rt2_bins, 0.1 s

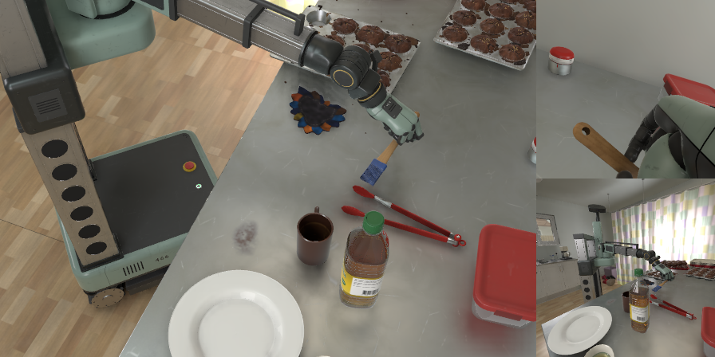R 569 -613 940, 23 4 -97, 46 -88 8, 4, tips 18 33 106, 18 59 107, 6 44 63, -10 42 56. Camera -101 -1390 2045, 24 56 -79, 92 -40 -1

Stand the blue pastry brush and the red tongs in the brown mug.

0 115 120 139 131 115 120 255 128 128 128 128 128 128 128 128 128 128 128 128
